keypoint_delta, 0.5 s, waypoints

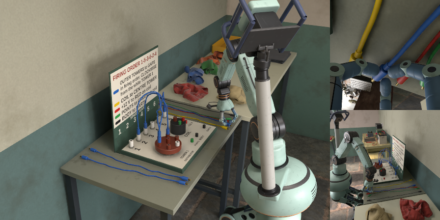R 358 1039 1813, 17 97 -17, 61 3 79, 16, tips 0 -18 133, 12 7 132, -13 9 132. Base. Camera 1048, 0 47 89, 100 0 0

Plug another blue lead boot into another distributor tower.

R515418493503499507483500483t500507497i495496497m503496497 B500500500
